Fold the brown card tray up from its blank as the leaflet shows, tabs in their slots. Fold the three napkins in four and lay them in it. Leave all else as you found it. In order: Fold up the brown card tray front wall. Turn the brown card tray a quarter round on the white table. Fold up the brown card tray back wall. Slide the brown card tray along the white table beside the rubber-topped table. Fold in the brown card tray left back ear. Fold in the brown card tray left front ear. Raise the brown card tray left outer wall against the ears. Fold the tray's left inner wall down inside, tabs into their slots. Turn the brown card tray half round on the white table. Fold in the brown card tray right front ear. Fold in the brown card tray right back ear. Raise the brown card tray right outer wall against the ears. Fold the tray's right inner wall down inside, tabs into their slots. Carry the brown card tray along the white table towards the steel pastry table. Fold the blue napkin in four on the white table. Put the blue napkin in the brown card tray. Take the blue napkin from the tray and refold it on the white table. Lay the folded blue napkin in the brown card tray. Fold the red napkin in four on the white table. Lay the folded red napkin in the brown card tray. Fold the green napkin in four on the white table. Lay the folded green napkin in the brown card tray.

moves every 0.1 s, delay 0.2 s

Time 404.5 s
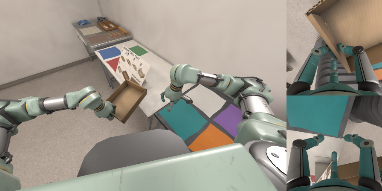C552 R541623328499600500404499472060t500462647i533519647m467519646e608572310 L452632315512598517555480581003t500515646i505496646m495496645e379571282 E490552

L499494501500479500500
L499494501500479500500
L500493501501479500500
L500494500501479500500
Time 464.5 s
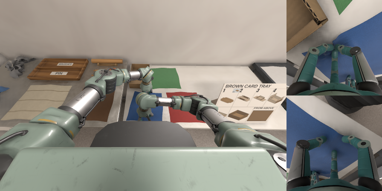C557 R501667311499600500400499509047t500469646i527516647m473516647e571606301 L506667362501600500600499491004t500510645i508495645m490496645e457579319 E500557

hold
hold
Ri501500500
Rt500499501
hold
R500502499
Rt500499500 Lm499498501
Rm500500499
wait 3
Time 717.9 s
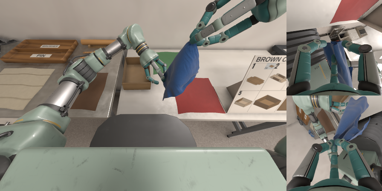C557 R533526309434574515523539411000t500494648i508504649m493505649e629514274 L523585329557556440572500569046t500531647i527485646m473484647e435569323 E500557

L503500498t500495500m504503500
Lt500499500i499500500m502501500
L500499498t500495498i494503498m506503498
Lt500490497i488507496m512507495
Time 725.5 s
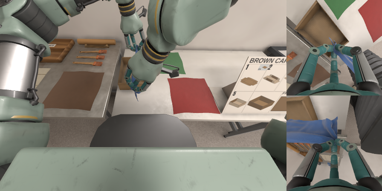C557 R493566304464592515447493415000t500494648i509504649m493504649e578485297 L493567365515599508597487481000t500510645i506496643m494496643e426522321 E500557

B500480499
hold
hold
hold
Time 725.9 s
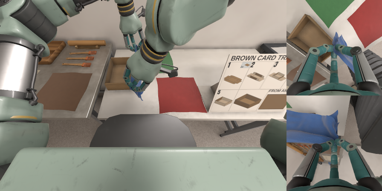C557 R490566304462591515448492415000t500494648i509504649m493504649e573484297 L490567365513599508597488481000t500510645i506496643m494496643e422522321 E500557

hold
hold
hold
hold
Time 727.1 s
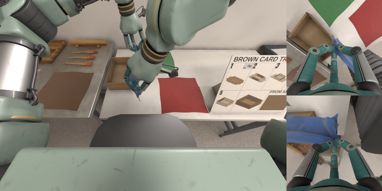C557 R491566304463592515448493415000t500494648i509504649m493504649e577485297 L492567365515599508597487481000t500510645i506496643m494496643e426522321 E500557

hold
hold
hold
hold
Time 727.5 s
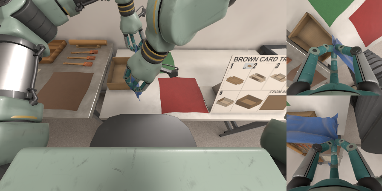C557 R491566304463592515448493415000t500494648i509504649m493504649e578485297 L492567365515599508597487481000t500510645i506496643m494496643e426522321 E500557

hold
hold
hold
hold
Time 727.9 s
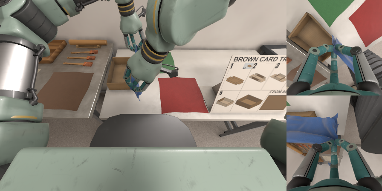C557 R491566304463592515448493415000t500494648i509504649m493504649e578485297 L492567365515599508597487481000t500510645i506496643m494496643e426522321 E500557

hold
L500499499
R500500499e499500505 Le501500502
Re498497507 L500500499e500498502
Re496493509 Le499496503
Re495491510 Le499496503
Re494490512 Le498495504
Re493489513 Le498494504
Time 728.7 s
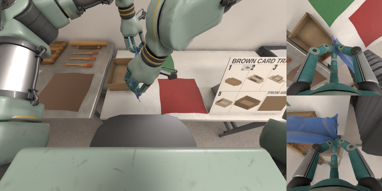C557 R491569305463592515448493415000t500494648i509504649m493504649e577486298 L492570365515599508597487481000t500510645i506496643m494496643e426524321 E500557

Re492489515 Le498493503
Re492489516 Le499492503
Re492490517 Le499492503
Re492492517 Le499492503
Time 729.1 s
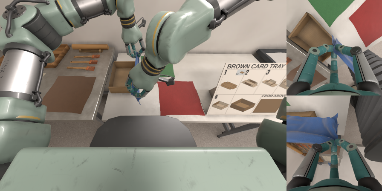C557 R491577304463592515448493415000t500494648i509504649m493504649e574489301 L492578365515599508597487481000t500510645i506496643m494496643e424529322 E500557

Re493494517 Le499492503
Re494496516 Le500493502
Re495497514 Le500493502
Re496498512 L500498498e501494502
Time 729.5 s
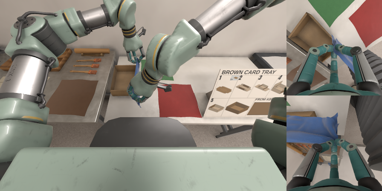C557 R491586304463592515448493415000t500494648i509504649m493504649e571495306 L492587365515599508597487481000t500510645i506496643m494496643e424535323 E500557

R500498498e497499510 Le501495501
Re498500508
L500498499
hold
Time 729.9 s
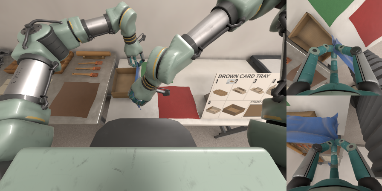C557 R491592304463592515448493415000t500494648i509504649m493504649e570500310 L492593365515599508597487481000t500510645i506496643m494496643e423539323 E500557

hold
hold
hold
R505500502503494499500 L490499500500493499500
R510502506505487497500 L479501501499486499500
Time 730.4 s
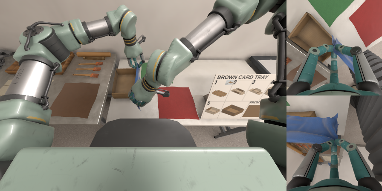C557 R491593304463592515448493415000t500494648i509504649m493504649e569501311 L492595365515599508597487481000t500510645i506496643m494496643e423540323 E500557

R514504510508482496500 L470503502499479498500
R514504511508480496500 L468504501499477498500
R514504511509480496500 L468503501499477498500
R514504512509480496500 L469503500498477498500
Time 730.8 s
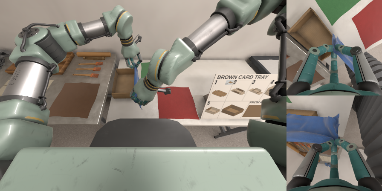C557 R494594306464592515457498410000t500494648i509504649m493504649e572501311 L486595365515599509599486493000t500510645i506496643m494496643e418541322 E500557

R514504514509480496500 L470503499498478498500
R513504516509480495500 L470504497498477498500
R512504518509480495500m521488485 L471504495499478498500
R511504519509480495500 L471504494499477498500
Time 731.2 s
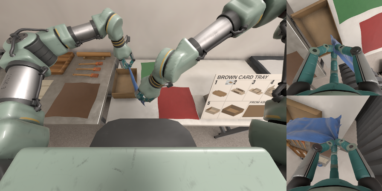C557 R498596310465592516479509403000t500494648i509504649m493504649e577503311 L476597366514598511597484519000t500510645i506496643m494496643e410543319 E500557

R511505520509480496500 L472504493499478498500
R510505521509480496500 L473504492499477498500
R509505522509480496500 L475504491499477498500
R508504524509480495500 L476504489499477498500
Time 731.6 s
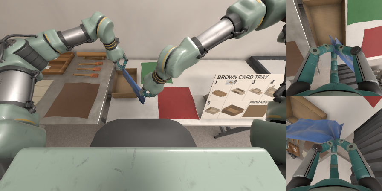C557 R502598317466593517502519402000t500494648i509504649m494503648e581505310 L466599365513598514588482543000t500510645i506496643m494496643e402546315 E500557

R507504525509480496500 L477504488498478498500
R505504526509480496500 L478504487498478498500
R504505526508480496500 L479504487498478498500
R503504527509480495500 L480504486499477498500
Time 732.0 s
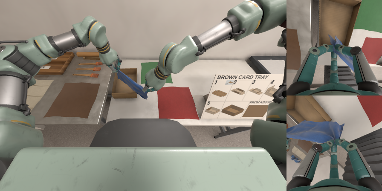C557 R505599325467592518525528407000t500494648i509504649m494503648e584508311 L458600362512598516573481565000t500510645i505496643m494496643e395548311 E500557

R502504528509480495500 L482505486499477498500
R500504528509480496500 L484505485499477498500
R498504529509480496500 L486504484498478498500
R497505529509479496500 L486505484498478498500e490512490
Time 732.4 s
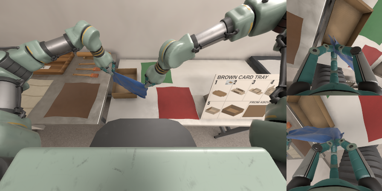C557 R506601334467592519547534418000t500494648i509504649m494503648e586512312 L451602358510598517554480582000t500510645i505496643m494496643e389550306 E500557

R497507527509479496500 L488506484498478498500
R498509523508481496500 L490509486499478498500
R498514516506486497500 L493514487499484499500
R499518508 L496518489
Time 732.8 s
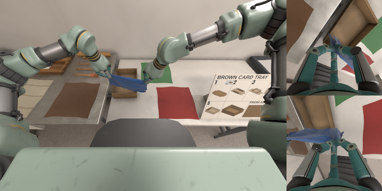C557 R505604344467592521566538435000t500494648i509504649m494503648e585517314 L446605354509598517531481593000t500510645i505496643m494496643e384554302 E500557

R500522500 L498521489
R501523493 L500523488
R502521485 L502521484
R503518479 L503518479
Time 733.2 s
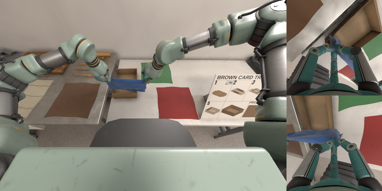C557 R505609349467592521574539446000t500494648i509504649m494503648e584523317 L444610350507598517517482597000t500510645i505496643m494496643e382558299 E500557

R504514474 L504514475
R505512471 L504511471
R504510469 L504510470
R504510469 L504510469
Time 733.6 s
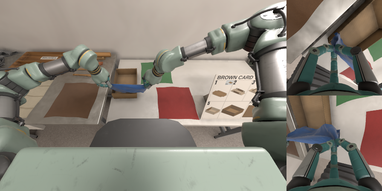C557 R505616343467592521574539446000t500494648i509504649m494503648e585527317 L444617344507598517517482597000t500510645i505496643m494496643e380562297 E500557

R504510469 L504510470
R504510471 L504510471
R504506479 L504506479
R502503488
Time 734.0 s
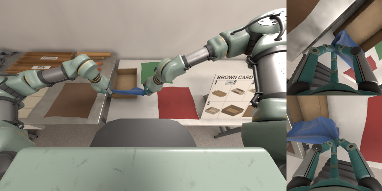C557 R506620334467592521574539446000t500494648i509504649m494503648e586530318 L445621335507598518517481597000t500510645i505496643m494496643e378565294 E500557

hold
hold
L500499499
hold
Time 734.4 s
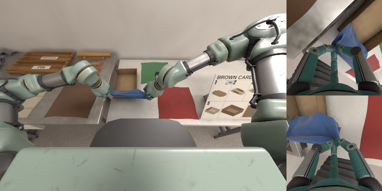C557 R507622329467592521574540446000t500494648i509504649m494503648e587532318 L446623330507598518517481597000t500510645i505496643m494496643e377566292 E500557

hold
hold
R502499498 L502499499
hold
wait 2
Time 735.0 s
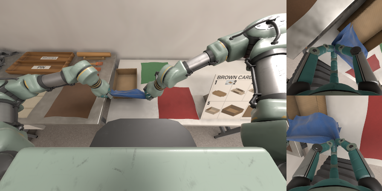C557 R507622329467592521574539446000t500494648i509504649m494503648e587532318 L446623330507598517517482597000t500510645i505496643m494496643e377566292 E500557

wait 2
R502503493501498500500 L502502493
R504507487502495499500 L504506487500500501500
R505511482503493498500 L505510482
R506512481503492498500 L505511480500500502500
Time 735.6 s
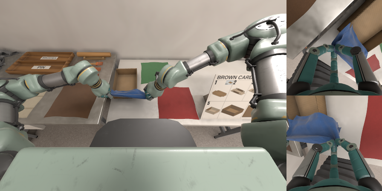C557 R507622329467592521574539446000t500494648i509504649m494503648e588532318 L446623330507598517517482597000t500510645i505496643m494496643e377566292 E500557

R505512480503492498500 L505511481
R505512481503492498500 L505511481500500502500
R505512481503492498500 L506512481
R505513481503493498500 L506512481500500502500
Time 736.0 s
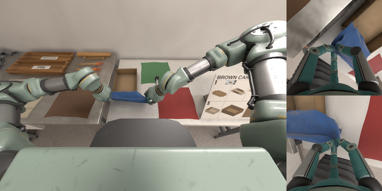C557 R509626323467592521579539454000t500494648i509504649m494503648e588537318 L447627324505598517518482597000t500510645i505496643m494496643e378569292 E500557

R505513481503493499500 L506513482
R506514482502493499500 L506514482
R506515482502493499500 L506515482
R506516483502494498500 L505515483
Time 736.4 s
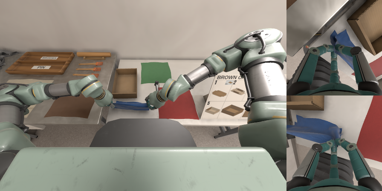C557 R510631317467592522584539462000t500494648i509504649m494503648e589542318 L449632318504598517518482597000t500510645i505496643m494496643e379572292 E500557

R505516483503494498500 L505516483
R504515483503494499500 L505515484
R504515484502494499500 L505515484
R504514485502495499500 L504513486e502506500
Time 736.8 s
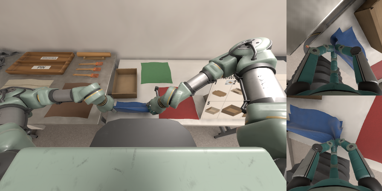C557 R512636312467592521587538469000t500494648i509504649m494503648e589548318 L450637313503598517518482597000t500510645i505496643m494496643e380576291 E500557

R504513487502495499500 L504513487e502498505
R503512488502495499500e504520496 L503512488e503489510
R503512488502495499500e506522495 L504512488e505482516
R503511488501496499500e507522494 L503511489e507478518
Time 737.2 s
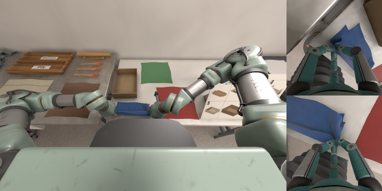C557 R513641307467592521589538476000t500494648i509504649m494503648e589554318 L452642308504598517518482597000t500510645i505496643m494496643e380578291 E500557

R503508491501497499500e505516495 L502507491e506482515
hold
hold
hold
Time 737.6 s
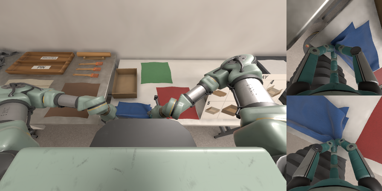C557 R514645303467592521591537481000t500494648i509504649m494503648e591561316 L453646305504598517518482597000t500510645i505496643m494496643e382573296 E500557

hold
hold
hold
Lt500495497i497503497m504503497
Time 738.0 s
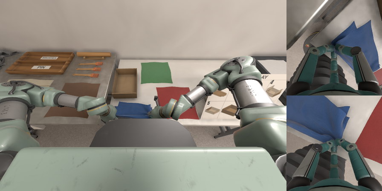C557 R514645303467592521591537482000t500494648i509504649m494503648e591562316 L453646304504598517518482597000t500510645i505496643m494496643e383572296 E500557

L500499499t500506500i508497502m493497501
Lt500514501i515492503m485492503
Lt500515502i516491504m484491503
Lt500510501i511494502m489494502
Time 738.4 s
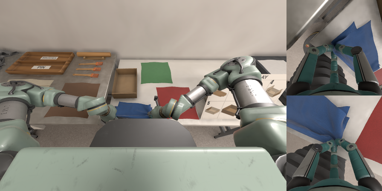C557 R514645303467592521591537481000t500494648i509504649m494503648e591562316 L453646304503598517518482597006t500513645i509495643m492495644e383572296 E500557

Lt500503501
hold
hold
hold
L501492499500498500500t500501499
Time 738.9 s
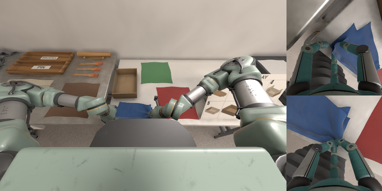C557 R514645303467592521591537481000t500494648i509504649m494503648e591562316 L453646304503598517518482597034t500525647i522487646m478488646e383572296 E500557

L502485500499497499500
L503479500498496499500
L503478500498495499500
L505479501498495499500
L509481503498494499500
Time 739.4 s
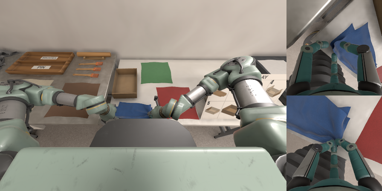C557 R514645303467592521591537481000t500494648i509504649m494503648e591562316 L453643305504599516515483597035t500526646i522487646m478488646e382570297 E500557

L515484507497491497500
L522487511496488495500
R500499499 L528490516496485493500
L532493518496483492500
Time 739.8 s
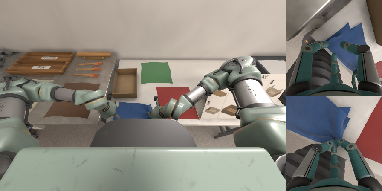C557 R514645303467592521591537482000t500494648i509504649m494503648e591562316 L455637305504599514509486599035t500526646i522487646m478488646e384567299 E500557

L534494519496482492500
L535495520495482492500
L536494520496483492500
L536495520496483492500e524510514
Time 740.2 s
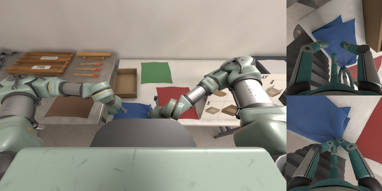C557 R514645303467592521591537481000t500494648i509504649m494503648e591562316 L465634311510599510489491599035t500526646i522487646m478488646e389570303 E500557

L535494519496483492500
L535495520496483492500
L535494519496483492500
L533495518496484493500
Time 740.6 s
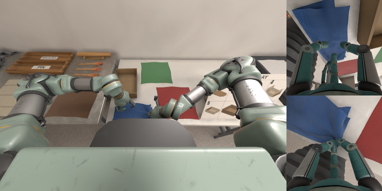C557 R514645303467592521591537481000t500494648i509504649m494503648e591562316 L477633318517598508470498595035t500526646i522487646m478488646e397573308 E500557

L524496512497488495500
L513497507
hold
hold
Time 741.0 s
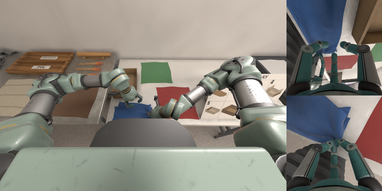C557 R514645303467592521591537481000t500494648i509504649m494503648e591561316 L488631324523597506453505588035t500526646i522487646m478488646e405577311 E500557

hold
Rt500516491m520489486
Rt500508494i485493490m512494491
Rt500492498i501502495m497503496
Rt500482500i511508498m486509499
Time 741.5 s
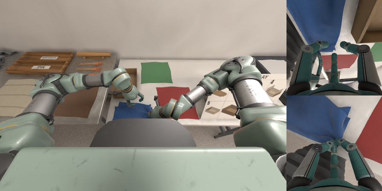C557 R514645303467592521591537482000t500494648i509504649m494503648e591561316 L489631325524597507451506587035t500526646i522487646m478488646e405578311 E500557

Rt500483499i513509498m484510499
Rt500486500m486508501
Rt500495499i506503500m494504500
hold
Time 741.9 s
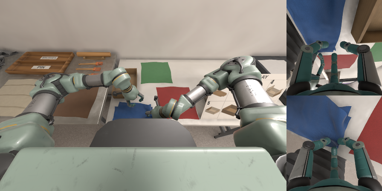C557 R514645303467592521591537481027t500478646i518511646m482510646e591562316 L489631324524597507451506587035t500526646i522487646m478488646e405578311 E500557

hold
Rt500500501
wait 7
R499499499
hold
hold
R500499499
hold
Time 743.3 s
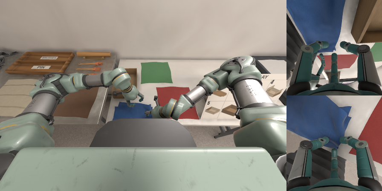C557 R513645303467592521591537482034t500475647i522512646m478513646e591562316 L489631324524597507451506587035t500526646i522487646m478488646e405578311 E500557

R501498499t500499500i501501501m499500501 L499499499
R503493499499501500500 L494499499501503501500
R505486499498502501500m499500500 L488499499501506503500
R506481500497503501500 L484499499502509504500
R507479500497504501500 L482498499502510505500
R507481502497504501500 L482499499502510504500
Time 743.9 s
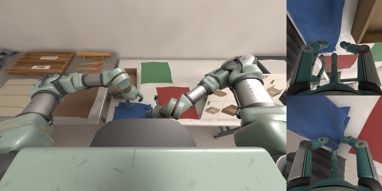C557 R514644303467592521591537480036t500474647i523513647m477513647e592560316 L487631324523597507453505588035t500526646i522487646m478488646e404577310 E500557

R506483504496505501500 L482499499502510505500
R505487508494509502500 L483500499502510504500
R504490513492514502500 L483500500503510504500
R503495518491518503500 L483501500502510504500
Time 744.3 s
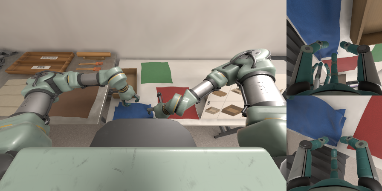C557 R516638304467592519589537476036t500474647i523513647m477513646e595553315 L482631325520598506462501593035t500526646i522487646m478488646e401574310 E500557

R503497521490520503500 L482501500502510504500
R503499522490521503500 L482501500502510504500
R503499522490521503500 L483501500503510504500
R502499522490520503500 L483501500503510504500
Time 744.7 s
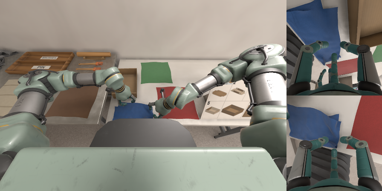C557 R518636309467593516582537456036t500474647i523513647m477513646e598549314 L476632325515599507474497597035t500526646i522487646m478488646e398571309 E500557

R502500522489520503500 L483501500503510504500
R502500523489520503500 L483501500502510504500
R503500523489520502500 L482501500502510504500
R503499523490520502500 L483502500502510504500
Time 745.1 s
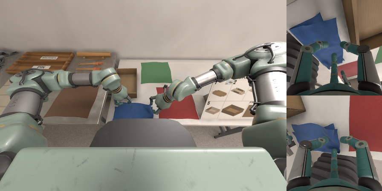C557 R519636316467593513570533437036t500474647i523513647m477513646e600547313 L471633325512599508485494599035t500526646i522487646m478488646e394568307 E500557

R503499521491519502500 L484501500502509504500
R502499514494514502500 L488501500502507503500
R501499507
hold
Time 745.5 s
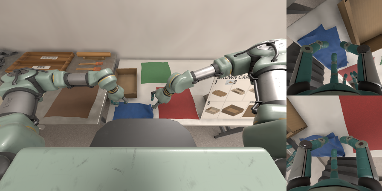C557 R520636324467594508550525417036t500474647i523513647m477513646e600545313 L464634326509599510498490600035t500526646i522487646m478488646e391566305 E500557

hold
R500499499500500500500
hold
hold
hold
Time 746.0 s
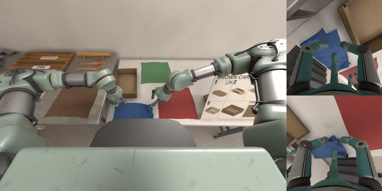C557 R520636327466594508544523413036t500474647i523513647m477513646e600545313 L462634326507599511501489599035t500526646i522487646m478488646e390565305 E500557

R500500498498508499500t500509500i492495500m507496501 L500500500500505501500t500496500i496502500m504502500
R499501497496516498500t500503499i497498499m502499500 L500501500500511502500
R498501496494522497500t500507497i491495496m508496497 L500502501501515502500
R497501497493524497500t500506500i495497500m505497500 L500503501501517502500t500496500i496502500m504502500
R497501497493524497500t500503501i497499501m503498501 L499503502501517502500i496502500m504502500
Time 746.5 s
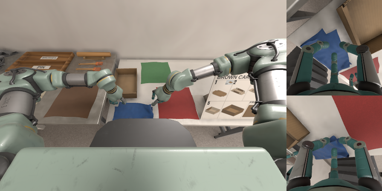C557 R520636327467594508538521410027t500479647i519511647m481511647e599545313 L462634326507599510506489599030t500523646i520489646m480489646e390565305 E500557

R498501497493525497500t500502501i499499501m502499501 L499504502501518503500t500496500i496502500m504502500
R498501497494525497500t500503499i497498499m504498499 L499503502501518503500t500496500i496502500m504502500
R498501497494525497500t500508497i490494495m510494495 L500503502501518503500t500496500i496502500m504502500
R498501498494524497500t500502499i497499499m503498499 L500503501501517503500t500496500i496502500m504502500
